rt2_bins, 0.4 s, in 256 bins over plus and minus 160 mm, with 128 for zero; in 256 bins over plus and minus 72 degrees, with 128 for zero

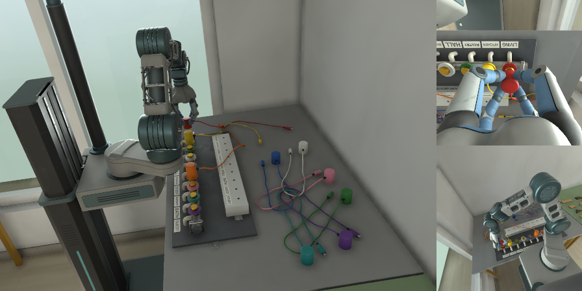R 283 281 129, 0 0 -100, 73 68 0, 27, tips 0 -23 156, 24 0 156, 0 24 157, -22 0 157. Base. Camera 291 -1046 782, 7 85 -52, 98 -14 -10

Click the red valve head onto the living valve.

0 128 128 118 128 128 128 235 128 128 128 128 129 128 128 128 128 128 129 128 128 128 128
